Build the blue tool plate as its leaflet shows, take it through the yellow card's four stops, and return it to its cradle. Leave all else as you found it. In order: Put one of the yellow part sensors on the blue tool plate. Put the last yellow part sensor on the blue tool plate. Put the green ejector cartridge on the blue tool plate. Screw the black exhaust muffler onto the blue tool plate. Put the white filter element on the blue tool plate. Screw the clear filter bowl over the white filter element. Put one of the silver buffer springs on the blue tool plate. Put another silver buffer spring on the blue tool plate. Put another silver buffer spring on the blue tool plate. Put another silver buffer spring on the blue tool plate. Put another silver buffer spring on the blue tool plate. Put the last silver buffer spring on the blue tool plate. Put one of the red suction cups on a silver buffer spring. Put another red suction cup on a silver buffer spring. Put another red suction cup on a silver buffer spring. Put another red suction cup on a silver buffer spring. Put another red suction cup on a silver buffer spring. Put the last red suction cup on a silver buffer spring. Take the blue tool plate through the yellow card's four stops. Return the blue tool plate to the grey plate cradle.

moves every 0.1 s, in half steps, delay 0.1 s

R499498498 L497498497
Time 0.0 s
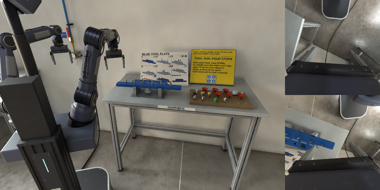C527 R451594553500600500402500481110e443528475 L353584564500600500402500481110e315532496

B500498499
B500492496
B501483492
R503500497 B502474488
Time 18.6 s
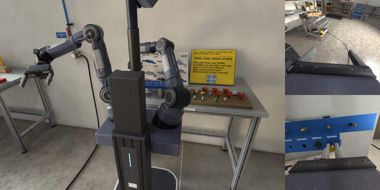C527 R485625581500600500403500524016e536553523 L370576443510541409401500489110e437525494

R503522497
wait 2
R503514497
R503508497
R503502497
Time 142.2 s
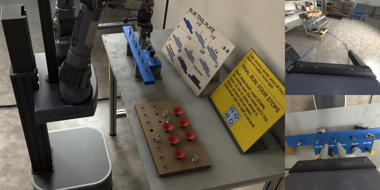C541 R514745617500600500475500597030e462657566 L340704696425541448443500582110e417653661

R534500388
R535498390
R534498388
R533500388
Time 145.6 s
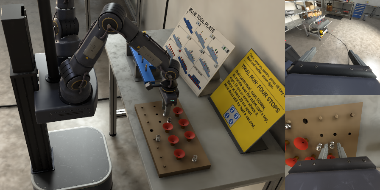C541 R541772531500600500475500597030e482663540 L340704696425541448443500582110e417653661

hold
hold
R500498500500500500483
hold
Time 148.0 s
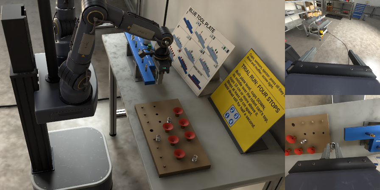C541 R531749560500600500475500597016e464656541 L340704696425541448443500582110e417653661

R465466600
R464476602
R464486602e494496546
R464492604
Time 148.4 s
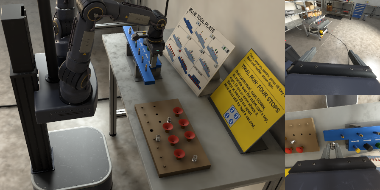C541 R524742581500600499475501597016e461655545 L340704696425541448443500582110e417653661

R464494604
R466492604
R466492602
R464492602
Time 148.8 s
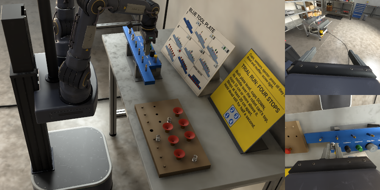C541 R517741603500600499475501597016e461655557 L340704696425541448443500582110e417653661

R463494600
R464494602
R463494600
R471500585
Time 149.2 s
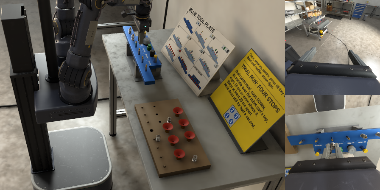C541 R510740625500600499475501597016e461657570 L340704696425541448443500582110e417653661

R479508561
R489516530
R495520507
R500516498
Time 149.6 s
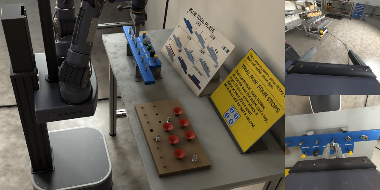C541 R505741639500600499475501597016e461660579 L340704696425541448443500582110e417653661

R500510498
hold
hold
hold
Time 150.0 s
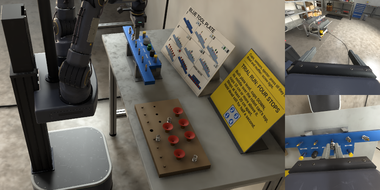C541 R505744639500600500475500597016e461661580 L340704696425541448443500582110e417653661

hold
hold
R499498494e492500503
hold
R499500496
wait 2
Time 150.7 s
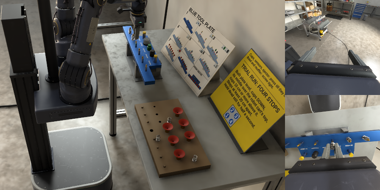C541 R505744639500600500475500597016e460661580 L339704696425541448443500582110e417653661

R500504498
R500512498
R500518498
R500520498
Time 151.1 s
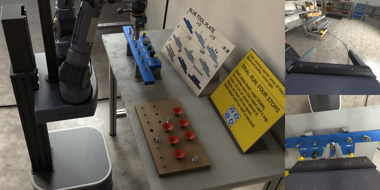C541 R506745639500600500475500597016e460661580 L340704696425541448443500582110e417653661

R500520498
R497518496
hold
R500502498
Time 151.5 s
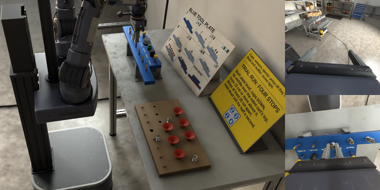C541 R506749639500600500475500597016e461662581 L340704696425541448443500582110e417653661

hold
hold
R498510498
R498522498
R500528498
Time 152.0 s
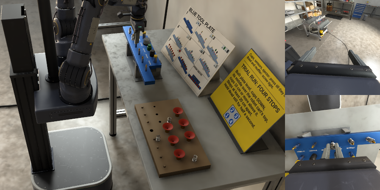C541 R506750639500600500475500597016e461662582 L340704696425541448443500582110e417653661

R500522498
R499514496
R500506498502500500511
R500502498
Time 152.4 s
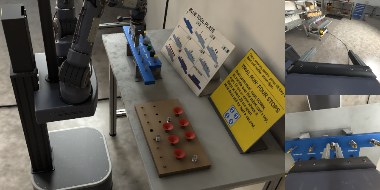C541 R506755639500600500475500597016e462663583 L340704696425541448443500582110e417653661

R498500498500500500500
hold
R498496498
R499486496
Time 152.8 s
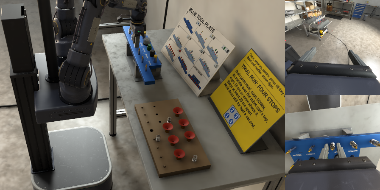C541 R506756639500600500475500597027e462663583 L340704696425541448443500582110e417653661

R499476496
R500462498
R501456494500500500503
R509460470500498500500
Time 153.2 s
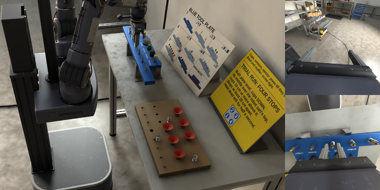C541 R506751639500600500475500597027e461662582 L340704696425541448443500582110e417653661

R518474440500494500500
R527486414500494500500
R531496403500494500500
R534498396500494500500
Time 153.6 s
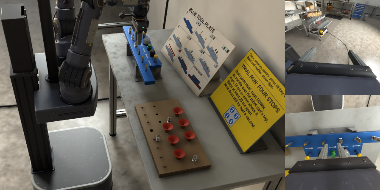C541 R509745628500600500472500596030e461658573 L340704696425541448443500582110e417653661

R533498392500494500500
R532498397500496500500
R534500396500496500500
R534500394498494500500
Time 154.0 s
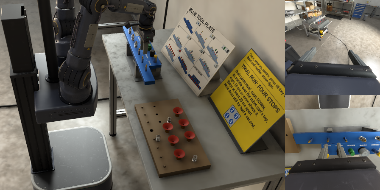C541 R516745607500600501469499595030e462656559 L340704696425541448443500582110e417653661

R534500394498494500500e495496452
R534500394500494498500
R532500397500494498500
R532506397498494500500
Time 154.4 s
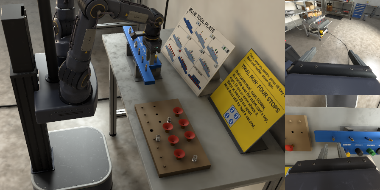C541 R523746585500600501465499594030e462655548 L340704696425541448443500582110e417653661

R532514399498494500500
R534522396500494500500
R532522399
R533522401500496500500
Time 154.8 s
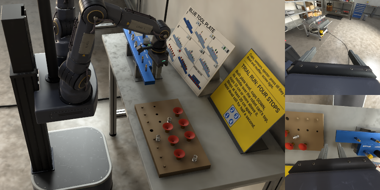C541 R530748564500600500460500592030e464656541 L340704696425541448443500582110e417653661

R533522401500494498500
R532524399498494498500
R532522397498494500500
R532524399500494500500
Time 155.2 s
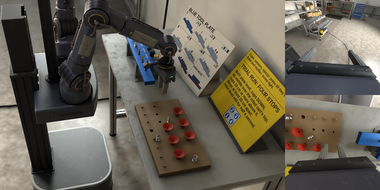C541 R537753543500600500457500590030e468658537 L340704696425541448443500582110e417653661

R531524403500494498500
R526526418500494498500e538518497
R518526440
R511526470
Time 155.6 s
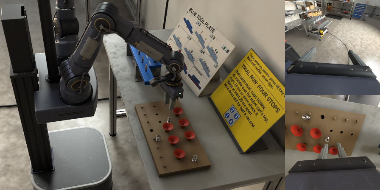C541 R543759524500600500453500588030e476661535 L340704696425541448443500582110e417653661

R502524487500498500500
R498516500
R498508500
hold
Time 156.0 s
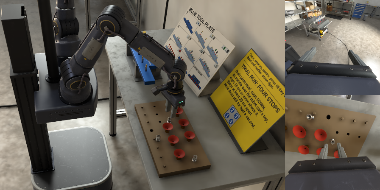C541 R545764520499600500452499588030e481663535 L340704696425541448443500582110e417653661

hold
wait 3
R498498502
hold
hold
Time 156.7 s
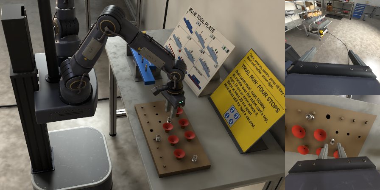C541 R545764520500600500452500588030e481663535 L340704696425541448443500582110e417653661

hold
R498510500
R498522500
R500536500
R500544500
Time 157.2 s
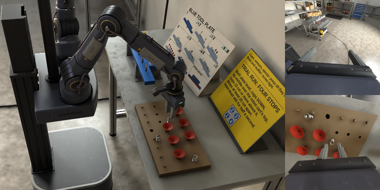C541 R545766520500600500452499588030e482664536 L340704696425541448443500582110e417653661

R498536500
R498524500
hold
hold
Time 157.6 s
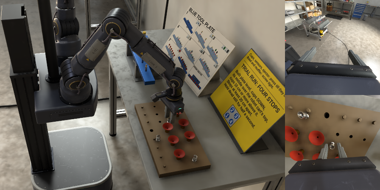C541 R545774520500600500452499588030e486666536 L340704696425541448443500582110e417653661

hold
R498500498500500498483
hold
hold
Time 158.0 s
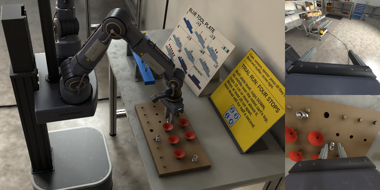C541 R545774520500600500452500588030e486666536 L340704696425541448443500582110e417653661

hold
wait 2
R500498500500500500495
hold
hold
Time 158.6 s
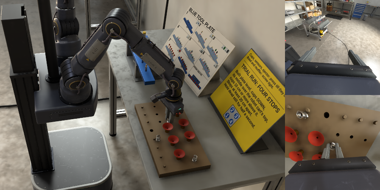C541 R545774520500600500452500588017e486666536 L340704696425541448443500582110e417653661

hold
R498484498
R498468498
R498452500
R497444505
